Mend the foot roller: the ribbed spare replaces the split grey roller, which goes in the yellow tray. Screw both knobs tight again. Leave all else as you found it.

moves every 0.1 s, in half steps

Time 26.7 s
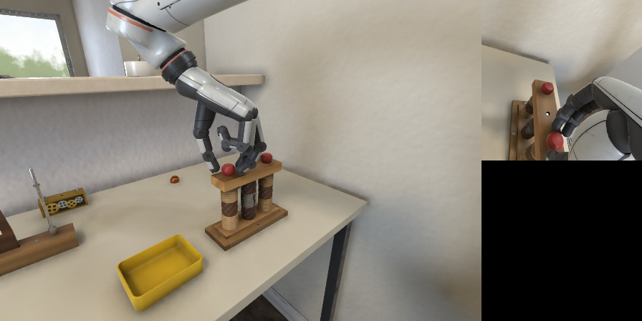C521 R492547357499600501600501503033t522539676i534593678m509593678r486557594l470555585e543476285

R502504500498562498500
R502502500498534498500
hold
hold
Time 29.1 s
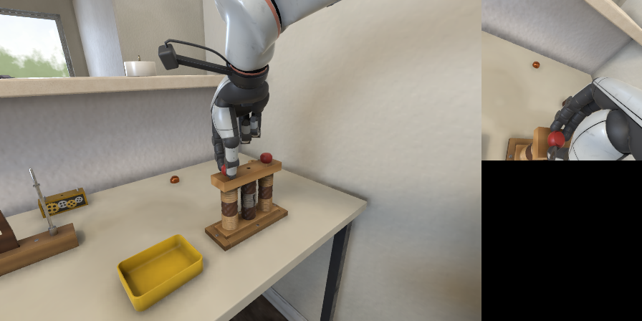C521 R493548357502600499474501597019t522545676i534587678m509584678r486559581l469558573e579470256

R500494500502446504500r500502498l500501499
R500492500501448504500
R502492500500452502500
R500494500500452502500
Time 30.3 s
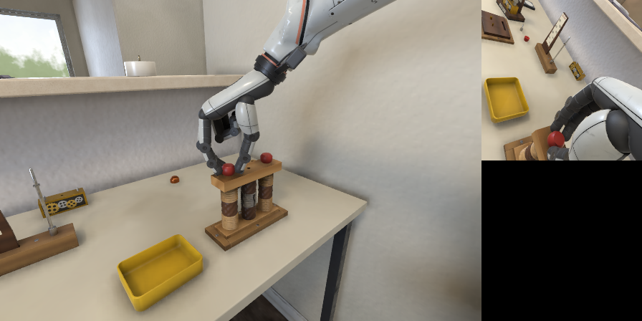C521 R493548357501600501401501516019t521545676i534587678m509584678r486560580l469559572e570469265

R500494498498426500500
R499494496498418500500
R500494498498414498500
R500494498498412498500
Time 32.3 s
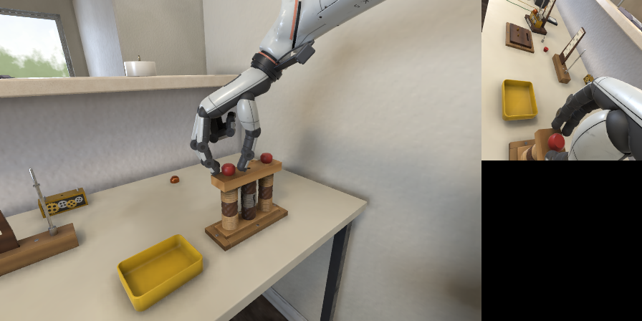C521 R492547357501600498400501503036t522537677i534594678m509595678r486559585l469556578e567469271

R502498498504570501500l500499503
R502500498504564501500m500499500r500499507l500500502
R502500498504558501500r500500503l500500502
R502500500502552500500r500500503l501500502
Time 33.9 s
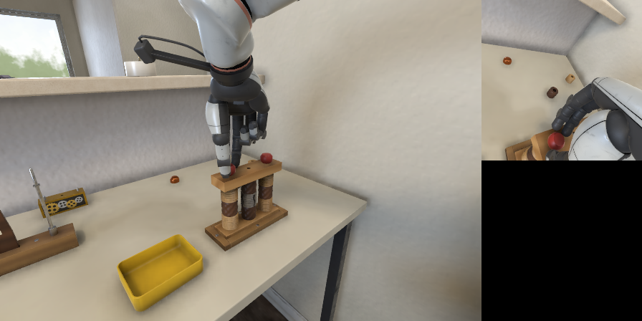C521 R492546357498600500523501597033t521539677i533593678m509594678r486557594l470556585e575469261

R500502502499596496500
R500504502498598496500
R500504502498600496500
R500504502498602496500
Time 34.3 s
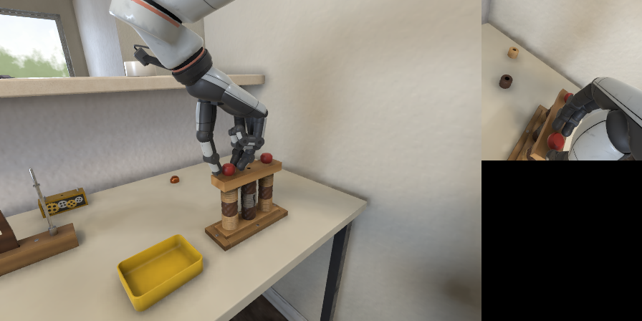C521 R492546357499600501584500555033t521539677i533593678m509594678r486557594l470556585e556471274

R502504500496598499500
R502504500496594499500
R502504500496578499500
R500504500496560499500
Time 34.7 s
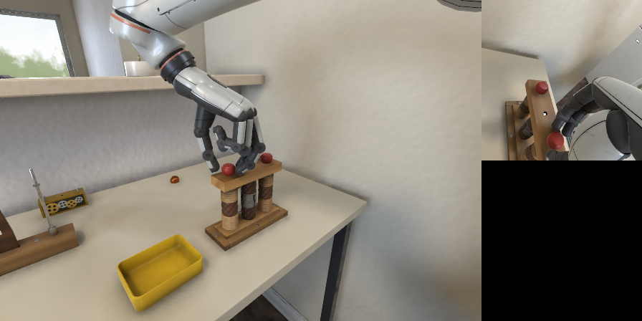C521 R492546357499600501600501493033t521539677i533593678m509594678r486557594l470556585e541478288

R502502500498536498500
R504502499498514500500
hold
hold
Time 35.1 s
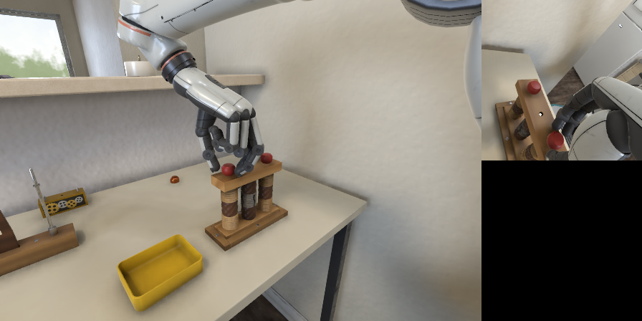C521 R492547357499600500598501481033t521539677i533593678m509594678r486557594l470556585e538480291

R502500500500498498500t500502500i500497500m500498500
Rt500506500i500494500m500495500
R502500498500498500500i500494500m500495500
R502500498500496500500t500505500i500494500m500495500
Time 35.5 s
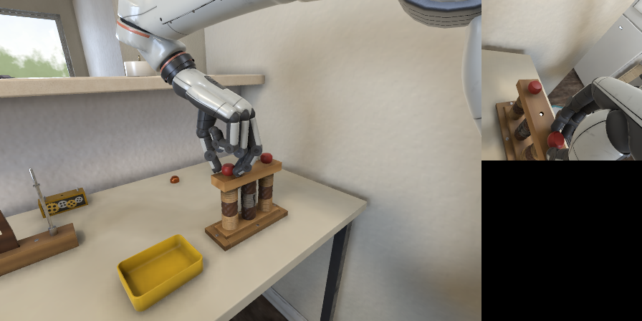C521 R492547357500600500599500483024t521543677i534589679m509589678r486557594l470556585e538480291

Rt500500499i500499500m500495500
R504500499500494500500i500499499m500495500
R504500498500476500500t500502500i500496499m500499500
R502498498500456500500t501510498i499493498m499498498r500500498l501500499
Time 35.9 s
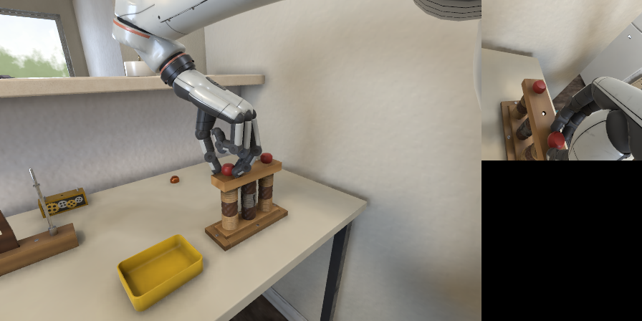C521 R493547357501600500600499492023t521542677i534588678m509586678r486557594l470556585e539479289

R504496498500432500500t501516497i499491498m499496498r500500496l501500496
R504496498502412502500t501520495i498488497m499493497r500500496
R504494498502402502500t501519495r500500496l501501496
R504494499502398502500i498488496r500500496l501501496
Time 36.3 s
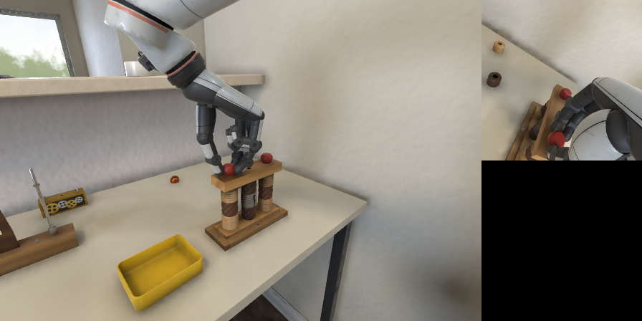C521 R493548357501600499580500559019t522546677i534587679m508584677r486557589l470556580e551472277

R504494499502398502500r499500496
R504494499502400502500r499501496l500501497
R504494499502402502500r500501496l500501497
R504492499502402504500
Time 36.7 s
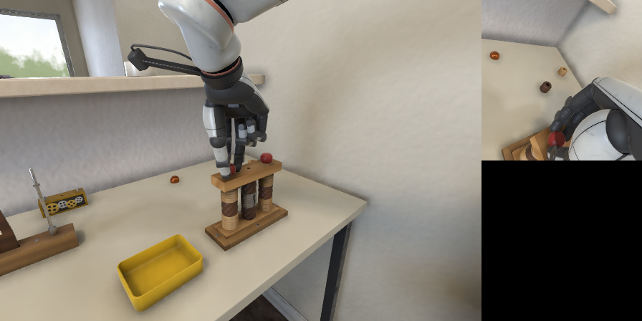C521 R493548357502600499517501599018t522546677i535587678m508585677r486558584l470558576e571469264

R504492499502414504500r500501496l500501497
R502492500502432504500
R502494500502442504500
R502494500502444504500r499502498l500501499
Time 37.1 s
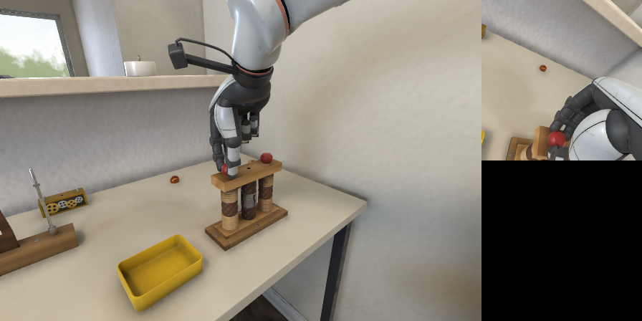C521 R493548357501600499465501594018t521546677i535587678m508585678r486558581l469559573e580470255

R502492500502448504500
R502492502500450502500
R500492502500452502500
R500494502500454502500m501493497r500502499
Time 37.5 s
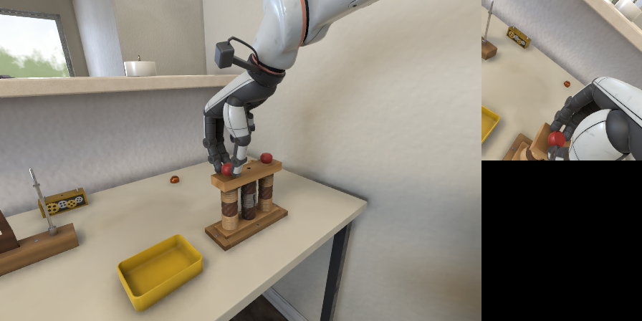C521 R493548357501600500433501574018t521546677i535587678m508585678r486560580l469560573e579470253

R500494500500452502500
R500492500500450502500
R500492500500450502500
R500492500500450502500
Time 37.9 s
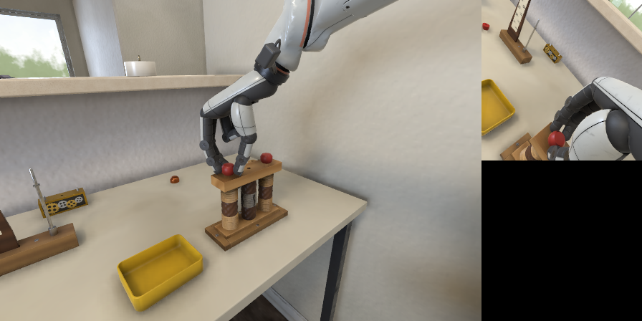C521 R493548357501600501410501544019t521546677i535587678m509585678r486561579l469560572e575469257

R500492500500446502500
R500494498498438502500
R500494498498432500500
R498494498498426500500
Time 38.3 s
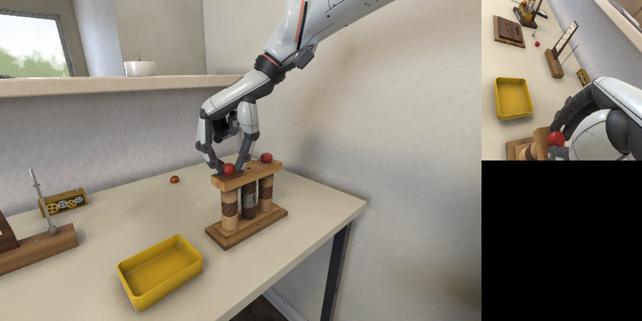C521 R493548357500600501400500497019t521546677i535587678m509585678r486561579l469560572e569469268

R498494498498420500500
R500494498498414498500
R500494498498412498500
R499494496498414498500
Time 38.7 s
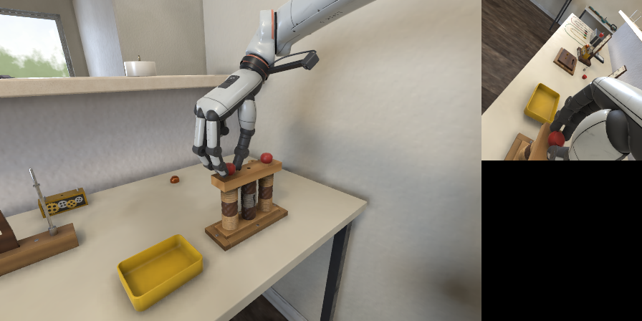C521 R493547357499600502422500437019t522546677i535587678m509585678r486561579l469560572e561473286

R499494496498426498500
R499496496496446497500
R501496494496470497500
hold
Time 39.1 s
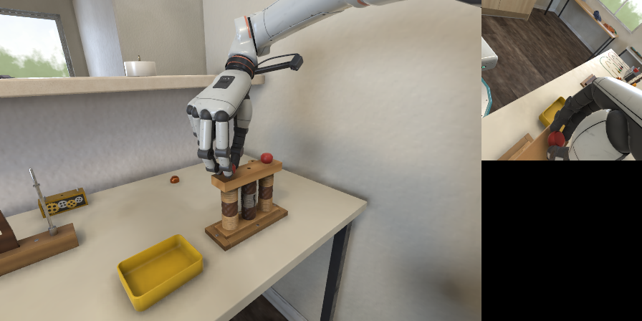C521 R493547357499600500448499415019t522546677i535586678m509585678r486561579l469560572e554477296

R501494496
hold
R501494496500500498500t500513496i497491498m500495498
Rt500505499i499497499m500498499
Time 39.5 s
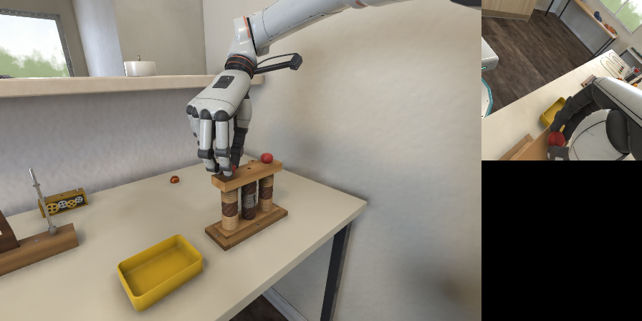C521 R493547357499600500448499415019t522546677i535587678m509585678r486561579l469560572e554477297

R501492496500506498500t500499500i500501500m500501500
R501494496500524498500t500499500m500501500
R503496496500544498500t500500499i500502500m500502500
R506498497500568500500t501500500i500503500m500502500
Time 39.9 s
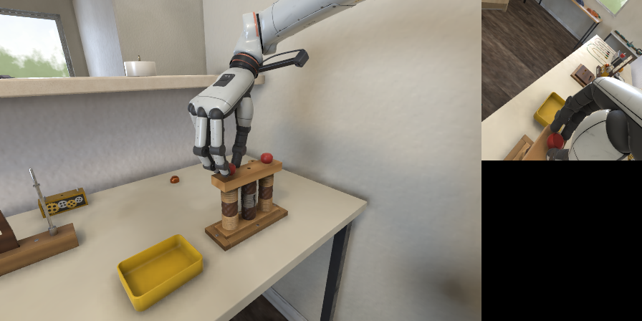C521 R492547357500600499429500429025t521541677i535588679m509587678r486561579l469560572e556475293

R506498497500584500500t501497500i500506500m500506500r500499502l500499502
R503498496502588502500t501496500m500506500l500500504
R501500496502588502500t500497500i499503500r500497508l500498505
R504500498502584502500t499500500r500498505l501497508
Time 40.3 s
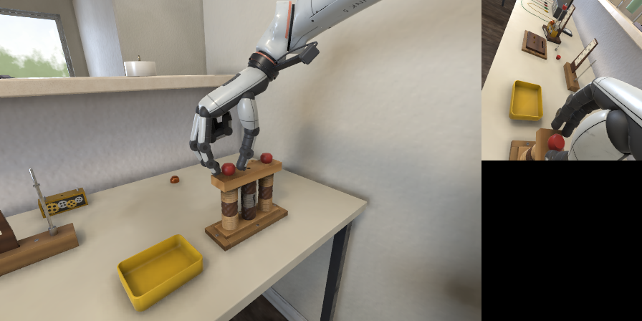C521 R492547356501600498401500487034t522538677i534594679m509593678r486559585l468558577e565470276

R504500499504576501500r500496506
R502500498504570501500r500497505l501499503
R502500498502566500500l501500502
R502500498502558500500r500500503l501500502
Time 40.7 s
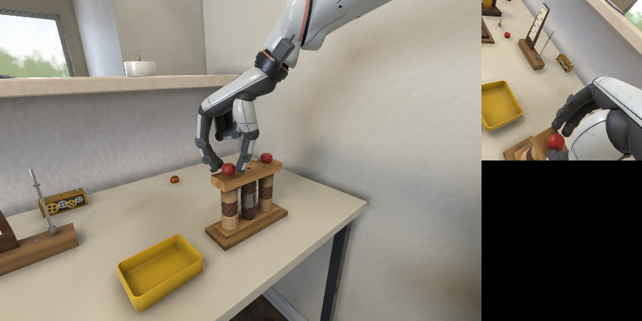C521 R492546357500600498406501533033t521539677i534594679m509593678r486555590l469556582e572469261

R502500498504552499500r500501502
R502502498504550499500r500501502l500499502
R502502500502550500500r500501502
R502500500502548500500
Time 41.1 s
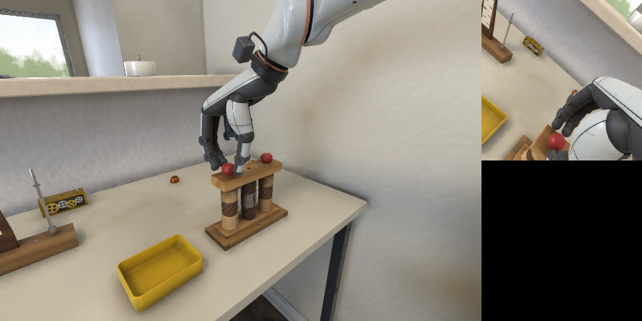C521 R492547357499600499429500570033t521539677i534594679m509593678r486556593l469555585e578470254

R502500500502548498500l501500500
R502500500502548498500
R500502500502548498500
R500502500502550498500
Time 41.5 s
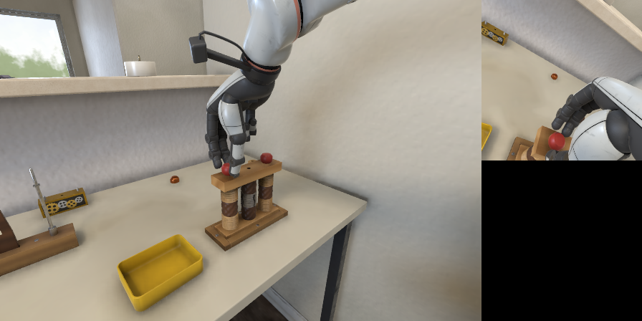C521 R492546356499600499459500591033t521539677i534594679m509593678r486557594l470555585e580470253

R500500500502556498500
R500500502500558498500
R500502502500564498500
R500502502500580498500
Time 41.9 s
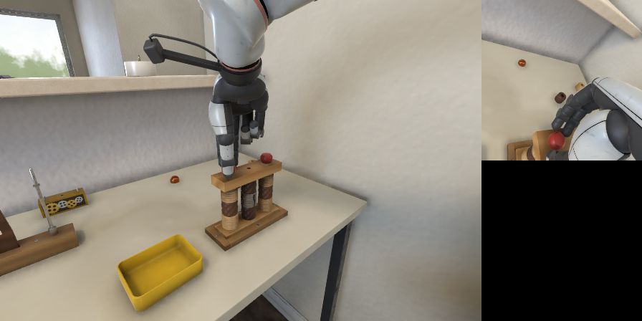C521 R492546356499600499498501600033t521539677i534594679m509593678r486557594l470555585e578470258

R500502502502592498500
R500502502499596496500
R500502502498598496500
R500502502498600496500
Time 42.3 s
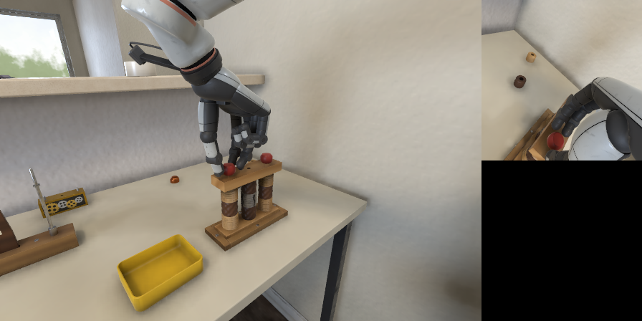C521 R493546357498600500571501570033t521539677i534594679m509593678r486557594l470555585e561470270

R500504502498602496500
R500504502498600496500
R502504502498594498500
R502504500498580498500
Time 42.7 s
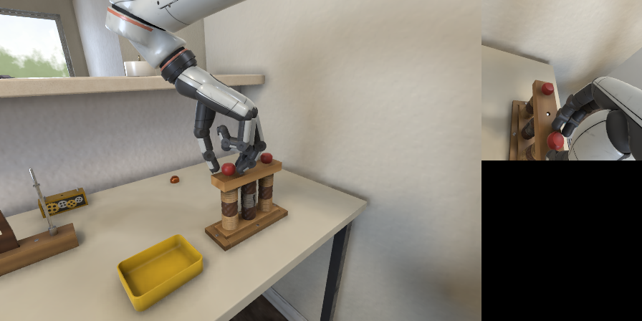C521 R492546357499600501600501504033t521539677i534594679m509593678r486557594l470555585e543476285

R502502500498562498500
R502502500498536498500
hold
hold
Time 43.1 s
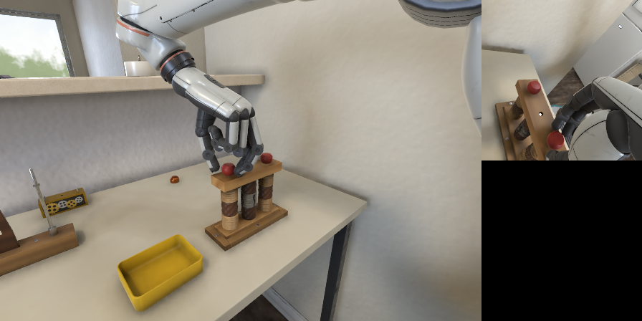C521 R492547357500600500598500482033t521539677i534594679m509593678r486557594l470555585e538480291

R504500499500500500500
hold
hold
Rt500504500i500496500m500498500
R502498500500498500500t500507500i500493500m500495500
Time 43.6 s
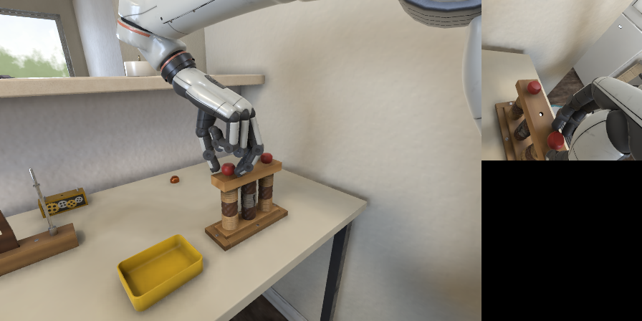C521 R492547357500600500598500482032t521540677i534593679m509593678r486557594l470555585e538480291

R502498500500496500500t500507500m500495500
Rt500507499i500493499m500494499
R504500499500498500500t500501499i500498499m500494500
R504500499500494500500t500504499i499497499m500499500
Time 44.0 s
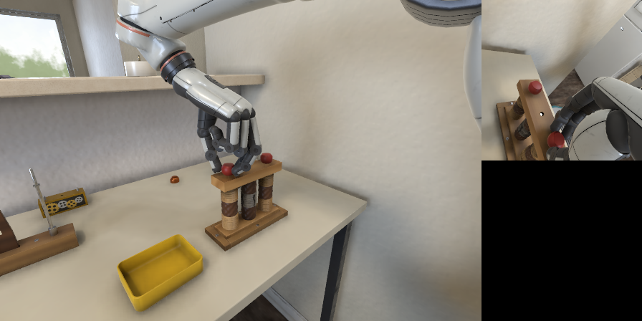C521 R492547357500600500599500484022t521544678i534588679m509587678r486557594l470555585e538480291

R502500498500476500500t501511498i499495499m500498499r500501499l500500499
R502498498500456500500t502518495i498492498m500496497r500500496l500500496
R504496498502432500500t502521494i498489497m500493497l501500496
R504496499502410500500r500500496l501501496
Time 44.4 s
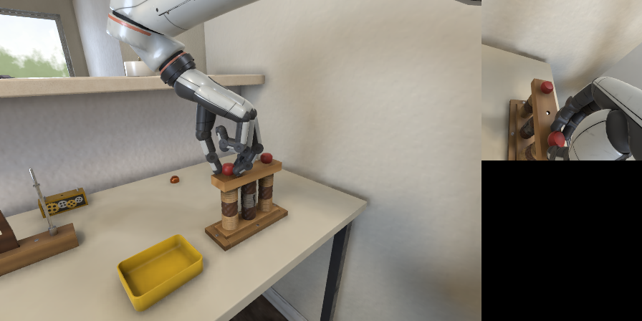C521 R492547357500600499600500509020t521546677i534588679m509586677r486557591l470555582e543476285

R506494499502402502500r500500496l501501496
R504494499502398502500r500500496
R504494501502398502500r500501496l500501497
R504494501502402502500r499501496l500501497
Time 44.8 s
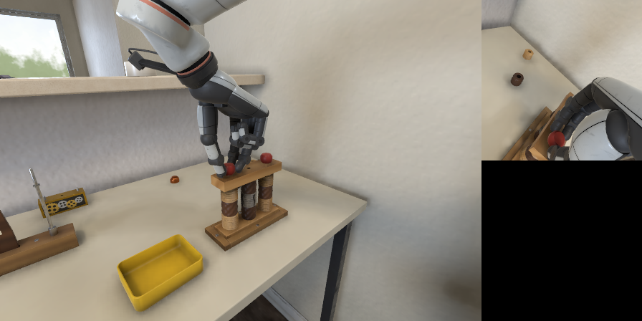C521 R493547357501600499559501580019t521546677i534588679m509586677r487557586l470557577e561470270

R504494501502402502500
R504494499502402504500r499501496l500501497
R504494499504414503500
R502494500504432503500
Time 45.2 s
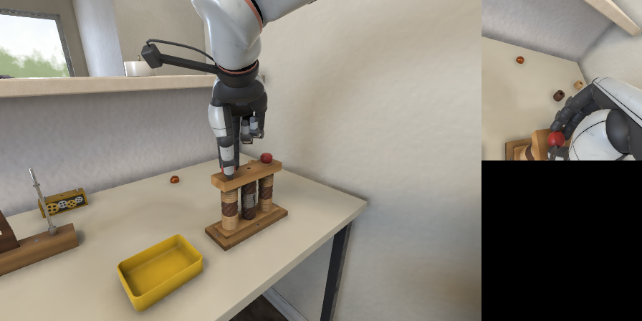C521 R493547357501600499500501600019t521546677i534588679m509586678r486558582l469558574e577470258

R500494502502442504500r500502499l500501498
R500494502501444504500
R502494500500448502500
R502494500500452502500m499493497r500502499
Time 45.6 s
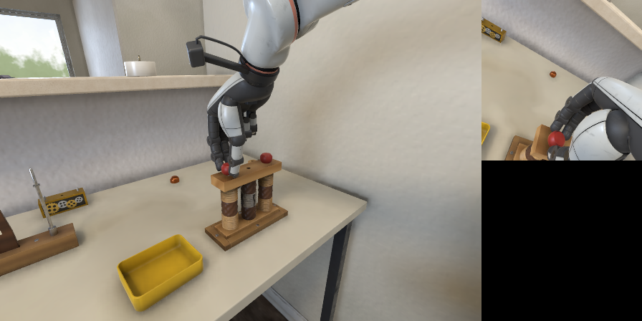C521 R493547357501600499452501587020t521546677i534588679m509586678r486560580l469559572e580470253

R500494500500452502500
R500494500500452502500
R500494500500452502500
R500494500500452502500
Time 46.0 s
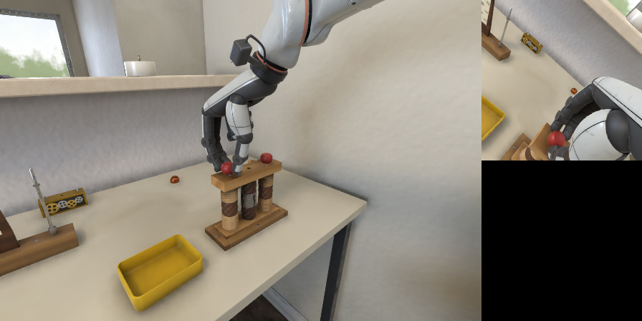C521 R493547357501600500423501564019t521546677i534588679m508586677r486561579l469559572e577470254

R500500500500450502500
R500502500498450502500
R500502500498444500500
R500502500498436500500
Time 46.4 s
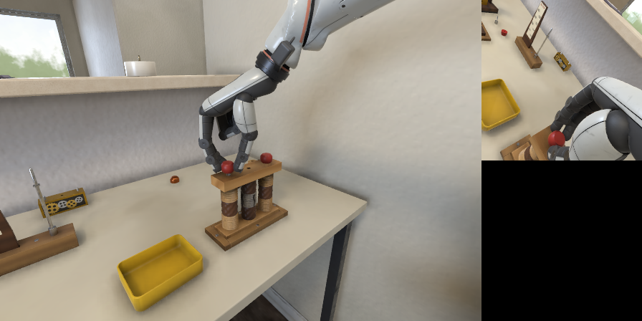C521 R493547357500600501404500529019t521546677i534588679m508586677r486561579l469559572e572469261

R500502500498434500500
R500502500498426500500
R500502498496418499500
R500502498496414497500
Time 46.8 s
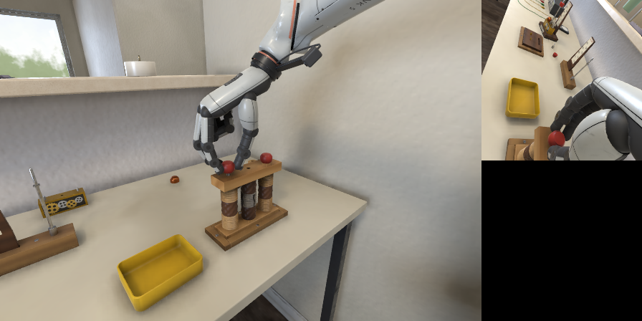C521 R493546357499600502403500474019t521546677i534588679m508586677r486561579l469559572e565470276

R500504498496412497500
R500504498496414499500
R502502498496428497500
R501502496498446496500
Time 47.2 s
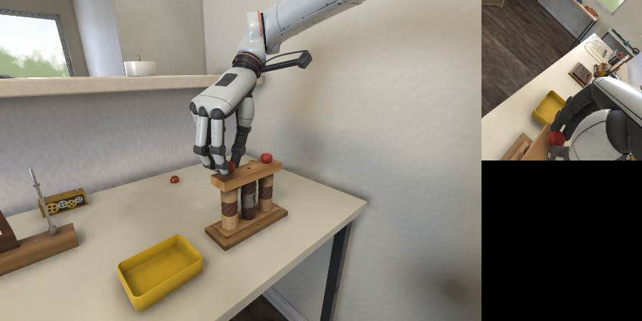C521 R492546357498600501437500422019t521546677i534588679m508586677r486561579l469559572e556475293

R501502496498470496500
hold
hold
Rt502516495m500495498
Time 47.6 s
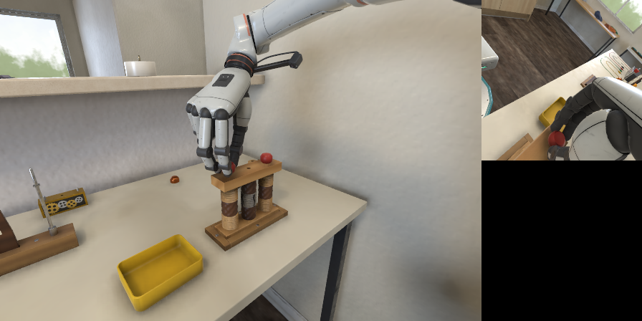C521 R492547357499600501448500415019t521546677i534588679m508586677r486561579l469559572e554477297

Rt501515496i499490497m500496498
R502498498t501514496
R502496498t502516495i498490497
R502494498t503518495i498489497m500494498
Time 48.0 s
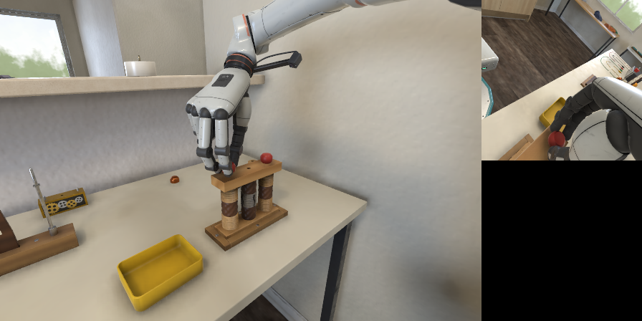C521 R492547357500600500448500415019t520546677i535587679m508586677r486561579l469559572e553477297

R502492498t502514496i498491497m500496498
Rt502515496i498490497
R502496498t502514496i498491497
Rm500496499
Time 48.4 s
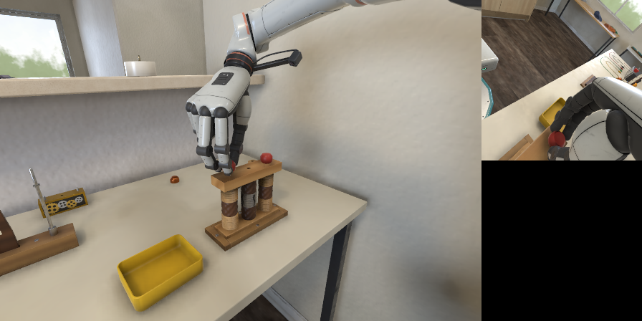C521 R493546357500600500448500415019t520546677i534587679m508586677r486561579l469559572e553477297

hold
R500494498
R492478499500508500500
R478466501500518500500
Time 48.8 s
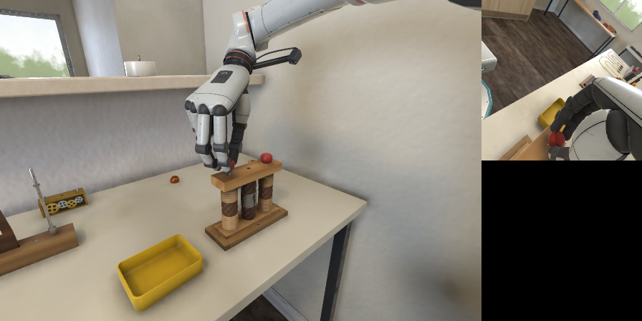C521 R492545357500600500447500415020t520546677i534587679m508586677r486561579l469559572e553477297

R452482506500536500500
R431506509500554500500t503516496i498490497m500495498
R421522510500566502500t503518495i498489496m500494497
R423526510502574504500t503519494i498488496
